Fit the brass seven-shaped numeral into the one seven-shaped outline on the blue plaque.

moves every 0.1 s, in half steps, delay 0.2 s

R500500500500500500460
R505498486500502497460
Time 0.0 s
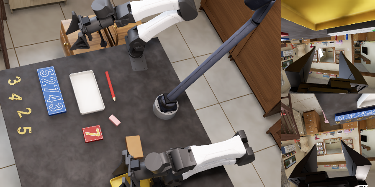C558 R480807486413539469534503406075 L536809344409539485502468405075

R513498464499504494460
R525494436500508490477
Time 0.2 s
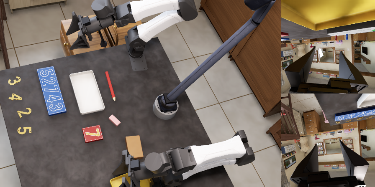C558 R480807485413539469534503406058 L536809344409539485502468405075

R532490411503510487500
R537490394502512484500
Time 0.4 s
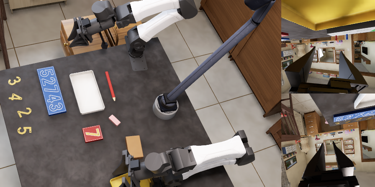C558 R482807482414541470533502406024 L536809344409539485502468405075

R540494390504512482500
R544500388504512482500
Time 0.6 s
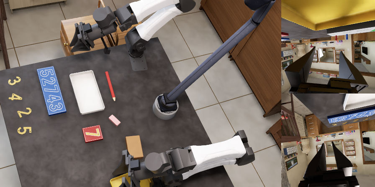C558 R485806474415545473530501405024 L536809344409539485502468405075

R547502384504512482500
R547504384502512481500
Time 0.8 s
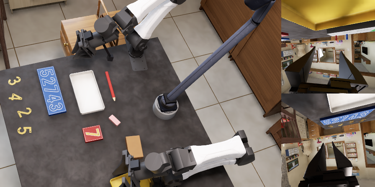C558 R488806465416550477527500404024 L536809344409539485502468405075

R547506384502514481500
R547510384502514481500
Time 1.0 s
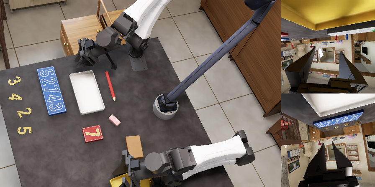C558 R492806455418554480523500403024 L536809344409539485502468405075

R546514386504514482500
R546520389504512482500
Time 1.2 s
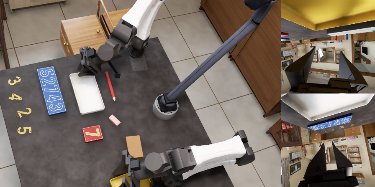C558 R496806445421559484519498402024 L536809344409539485502468405075

R546524389504512482500
R547528387504512482500
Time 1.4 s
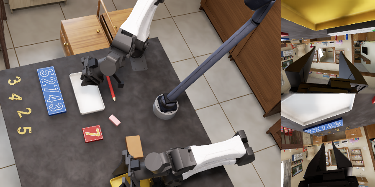C558 R500808435423563487515498401024 L536809344409539485502468405075

R547532387505512481500
R546538392505514481500
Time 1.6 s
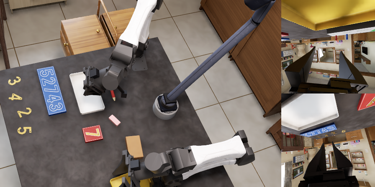C558 R504809426426567490511498401024 L536809344409539485502468405075

R544546395505514481500
R542552404504512482500
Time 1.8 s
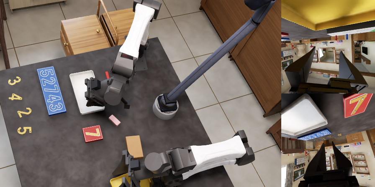C558 R507812416430571493508498400024 L536809344409539485502468405075

R537556417502510484500
R529552439503508487500
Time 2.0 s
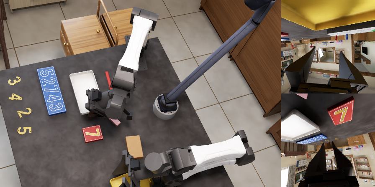C558 R511815407434575497503499400024 L536809344409539485502468405075

R520544458503506490500
R512530474502504494500
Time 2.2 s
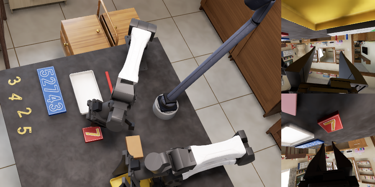C558 R514820400437577499500499400024 L536809344409539485502468405075

hold
hold
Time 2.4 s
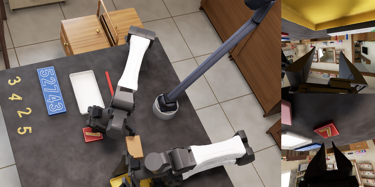C558 R515823397439579501499500400024 L536809344409539485502468405075

hold
hold
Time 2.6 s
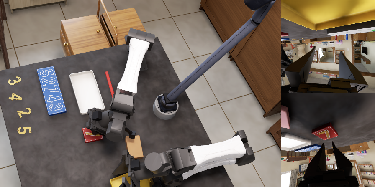C558 R515824396439579501498500400024 L536809344409539485502468405075

R505514496500502497500
R505526496498502496500
R504536495495504494500
R501542498495506494500
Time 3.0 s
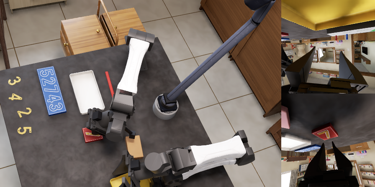C558 R515825396439579501497500400024 L536809344409539485502468405075

R499538502
R498528503498504496500
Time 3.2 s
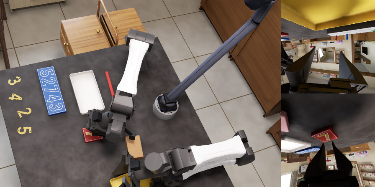C558 R515827396440580501497498400024 L536809344409539485502468405075

hold
R499514502
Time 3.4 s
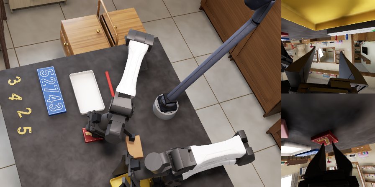C558 R516830396442581501495497400024 L536809344409539485502468405075

hold
hold
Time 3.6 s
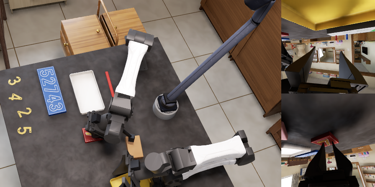C558 R515831396442581500495496400024 L536809344409539485502468405075

hold
R499514502500502497476
hold
R500516503
hold
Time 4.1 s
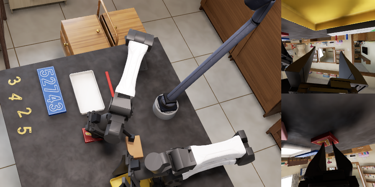C558 R515830396442581500495496400023 L536809344409539485502468405075

hold
hold
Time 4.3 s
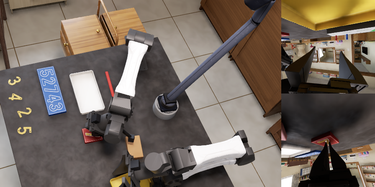C558 R515830395442581499495495400007 L536809344409539485502468405075

hold
R500502503501500498500
R500490500500500500500
R497478500
R496468499
R500458497
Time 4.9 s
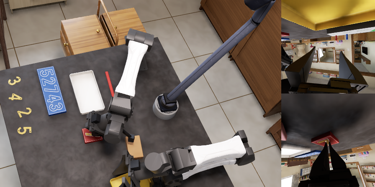C558 R516830395442581499495496400007 L536809344409539485502468405075

R500456497
R498464499
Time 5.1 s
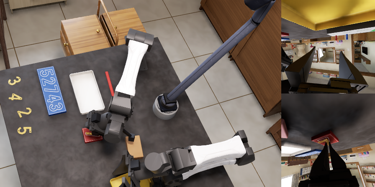C558 R515828396442581500495497400007 L536809344409539485502468405075

R498476499
hold
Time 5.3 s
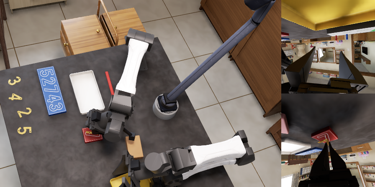C558 R516825395442581500495497400007 L536809344409539485502468405075

hold
R481484515
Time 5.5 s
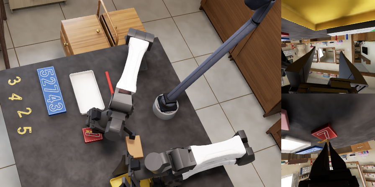C558 R515824395442581500495496400007 L536809344409539485502468405075

R460476535
R435476561497498500500
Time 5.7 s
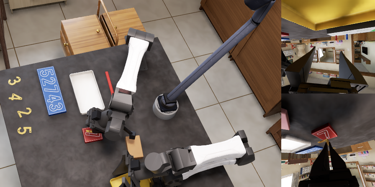C558 R515824396442581500495497400007 L536809344409539485502468405075

R417482580500496500500
R410488592500496500500
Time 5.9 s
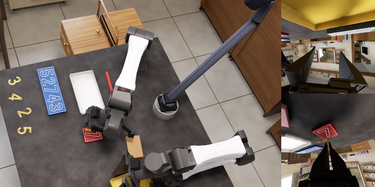C558 R513822398442581500495496400007 L536809344409539485502468405075

R408494596500496500500
R409496597500496500500
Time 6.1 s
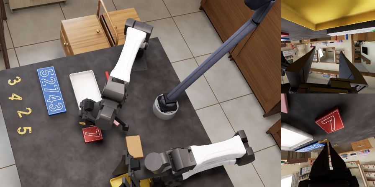C558 R506820404442581499496496400007 L536809344409539485502468405075

R408500596500496500500
R406504594500496500500
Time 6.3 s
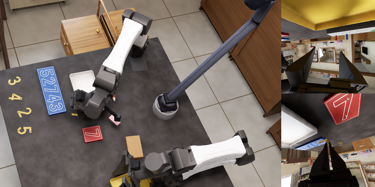C558 R498820412442581499496496400007 L536809344409539485502468405075

R406510594500496500500
R415518586500496500500
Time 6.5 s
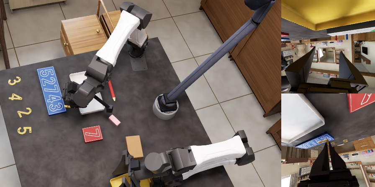C558 R490820420442581498498496400007 L536809344409539485502468405075

R428522576500496500500
R449522556
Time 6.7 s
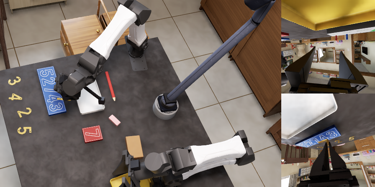C558 R481821428442581498499496400007 L536809344409539485502468405075

R464520540
R477512523497498500500
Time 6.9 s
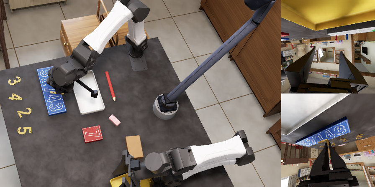C558 R475823434442581497500497400007 L536809344409539485502468405075

hold
hold
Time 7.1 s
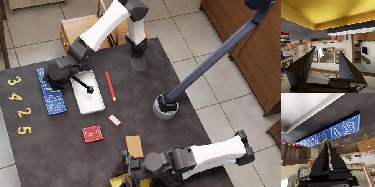C558 R471825438442581497500497400007 L536809344409539485502468405075

hold
hold
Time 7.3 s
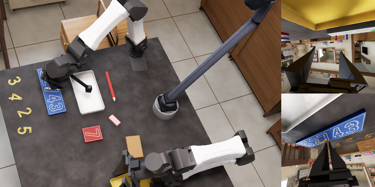C558 R470826439442581496501496400007 L536809344409539485502468405075

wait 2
R499504504500500503500
R497508508499500504500
R495510509499500504500
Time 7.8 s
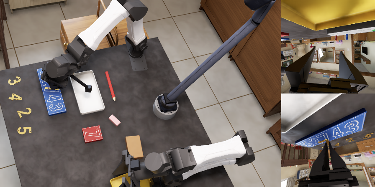C558 R470826439442581496501496400007 L536809344409539485502468405075

R496508505499498504500
R496508502
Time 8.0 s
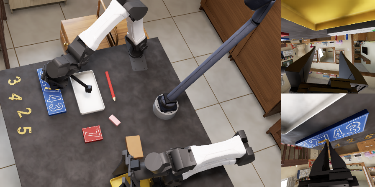C558 R470827440441581496501496400007 L536809344409539485502468405075

R498506503500500503500
R498506503
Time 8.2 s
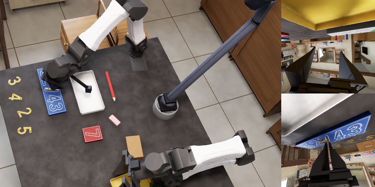C558 R470828440441580496502496400007 L536809344409539485502468405075

R498506503
hold
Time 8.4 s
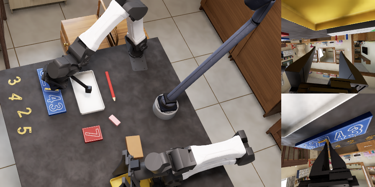C558 R470829440440580496502496400007 L536809344409539485502468405075

hold
hold
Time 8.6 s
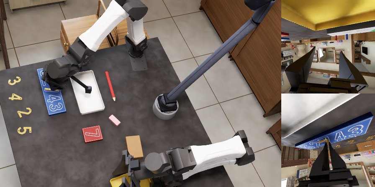C558 R470829440440580496502496400007 L536809344409539485502468405075

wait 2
R500506500502500501500
R502508497502498501500
R500510500
R500510500
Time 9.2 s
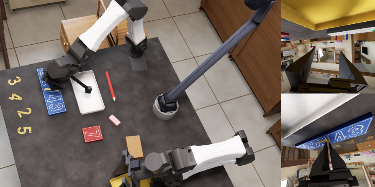C558 R470829440440580495502496400007 L536809344409539485502468405075

R502512501
R502514501
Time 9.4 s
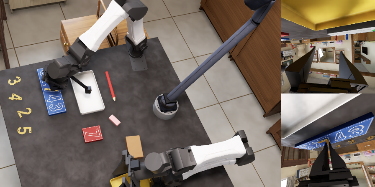C558 R470830440440580495502496400007 L536809344409539485502468405075

hold
hold
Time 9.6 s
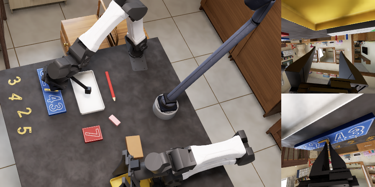C558 R470830440440580495502496400007 L536809344409539485502468405075

hold
hold
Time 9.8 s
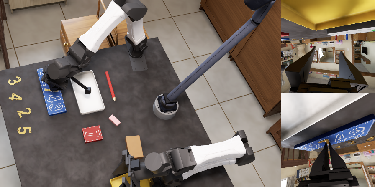C558 R470831440439579495502496400007 L536809344409539485502468405075

hold
R500504500501500498513
R500498500500500500500
R502496497
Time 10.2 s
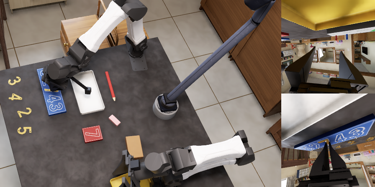C558 R469831440439579495502496400009 L536809344409539485502468405075

hold
R500496500
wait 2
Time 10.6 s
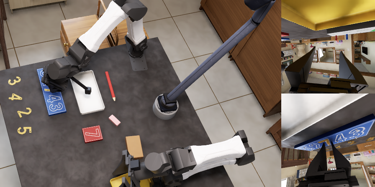C558 R470831440440580495502496400020 L536809344409539485502468405075

R504472498500500500512
R508448499
R523420500
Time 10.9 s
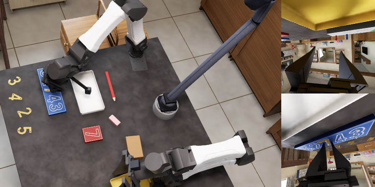C558 R470831440440580495502496400022 L536809344409539485502468405075

R537406501
R550408501
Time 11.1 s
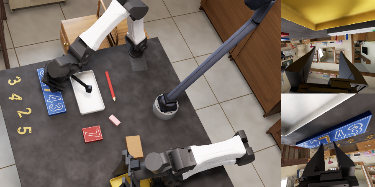C558 R471826440440580495502496400032 L536809344409539485502468405075

R552424502
R545444504
